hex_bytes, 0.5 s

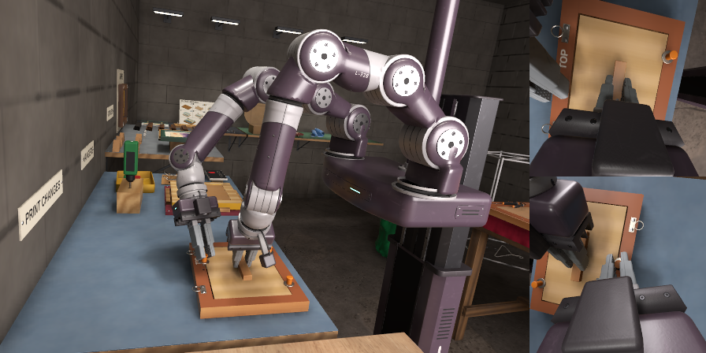R -97 364 774, 33 82 -47, -82 0 -57, 13. L -15 389 809, -14 85 50, 97 0 26, 19. Base. Camera 1310, 2 22 97, 100 -10 0

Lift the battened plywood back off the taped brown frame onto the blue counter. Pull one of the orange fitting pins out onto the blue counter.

71A7A95158034EE812FFF800800800800800800FFF800800800
